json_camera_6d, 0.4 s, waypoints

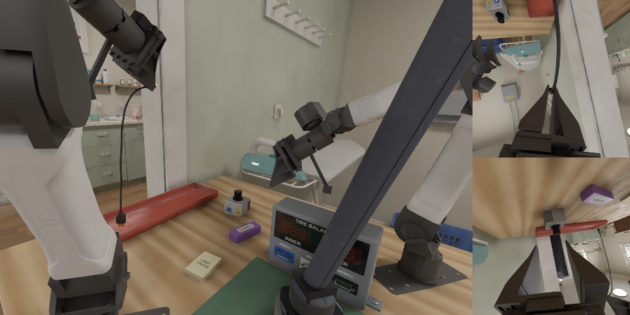R 114 69 671, -80 50 34, -27 20 -94, 50. L -198 -163 518, 29 24 93, -77 -52 37, 9. Camera 342, 4 -97 -25
{"right": {"position": [0.114, 0.069, 0.671], "rotation": [0.542, 0.840, 0.025, -0.271, 0.203, -0.941], "gripper": 0.050}, "left": {"position": [-0.198, -0.163, 0.518], "rotation": [-0.574, 0.818, -0.039, -0.767, -0.520, 0.375], "gripper": 0.009}}

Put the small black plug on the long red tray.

{"right": {"position": [0.114, 0.069, 0.671], "rotation": [0.543, 0.840, 0.024, -0.271, 0.202, -0.941], "gripper": 0.050}, "left": {"position": [-0.227, -0.153, 0.544], "rotation": [-0.574, 0.818, -0.031, -0.767, -0.525, 0.369], "gripper": 0.005}}
